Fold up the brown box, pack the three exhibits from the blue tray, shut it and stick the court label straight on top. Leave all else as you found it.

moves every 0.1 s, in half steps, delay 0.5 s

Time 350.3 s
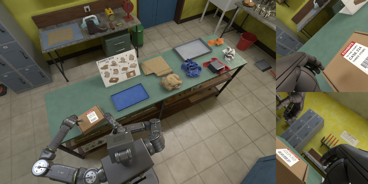C557 R421805377453571552453429553052t513507604i518572605m503572606r489572602l477574591e526805360 L364793365504600494544493410052t512493605i518428605m503428605r489428602l477426592e350745274

L568564413553518520500t501494500i500503500r500503500l500503500
L576570407556520521500t501484498i500509499m500505499
L576568411555520519500t500498500i500501500m500501500
L566562428546518515500t499503500i500499500m500502500
L552556444535514511500i500497500
L534560465522510507500t500504500e505522488
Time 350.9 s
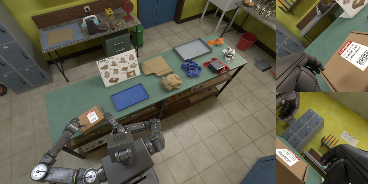C557 R421805377453571552453429552052t513507604i518572605m503572606r489572602l477574591e526805360 L368798360497600507541507409049t513491605i518430605m503429605r489429602l477428592e349749265

L520570478513506503500
L509578491
L504580498
L496564506
L489542514
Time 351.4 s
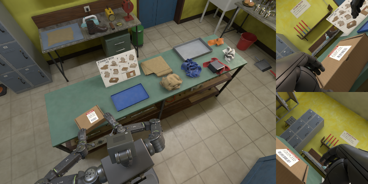C557 R421805377453571553453429552052t513507604i518572605m503572606r489572602l477574591e526805360 L381811344487589543526545414043t512488605i518432605m503432605r489431602l477430592e351758247

L479522520
L473508523500504500500
L467502524501506502500
L466498522501508502500
L464498523500508500500
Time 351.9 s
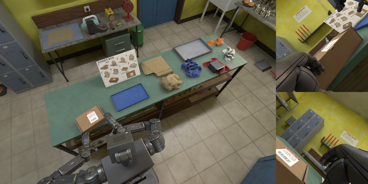C557 R421805377453571553453429552052t513507604i518572605m503572606r489572602l477574591e526805360 L383827342487587548523550417044t513489605i518432605m503432605r489431602l477430592e352764250

L465498520500508500500
L465498520500508500500
L469498518500508500500
L480498513
Rt500499500i500501500m500501500r500501500l500501500 L490496503r500499500
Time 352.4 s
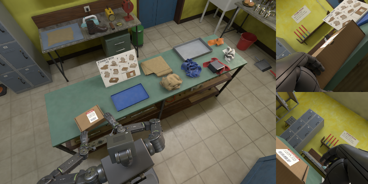C557 R421805377453571553453429552052t513507604i518572605m503572606r489572602l477574591e526805360 L377830347488586549521550416044t513489605i518432605m503432605r489432602l477430592e351765252

R507496501 L503492485
R513492503499498498500t500498500i500502500m500502500r500502500l501499501 L512484467t500503500i500497500m500497500r500497500l499497500
R519488506t500497500i500503500m500503500r500503500l501500500 L509474457
R524484508497498499500l500502500e521482519 L503464458
R528482510497498499500t500496500i500503500m500504500r500504500l499504499e525480518 L494460463t500504500i500496500m500496500r500496500l501499500
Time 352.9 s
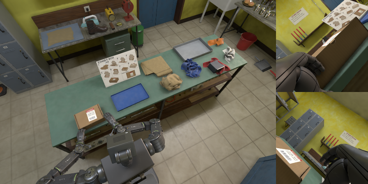C557 R421805377453571553453429552052t513507604i518572605m503572606r489572602l477574591e526805360 L370830351491587549516550415044t513489605i518432605m503432605r489432602l477430592e351763252

R531482511496498497500 L490458467t500503500i500498500m500497500r500497500l500498500
R531480513496498497500t500496500i500504500m500504500r500504500l500504499 L486456469t500505500i500495500m500495500r500495500l500495499
R531480513496498497500 L486456469t500502500i500498500m500498500r500498500l500497500
R531480511496496497500t500496500i500504500m500504500r500504500l500503498 L486456469t500506500i500494500m500494500r500494500l500495498
R531482511 L486456469t500503500i500498500m500497500r500498500l500498499
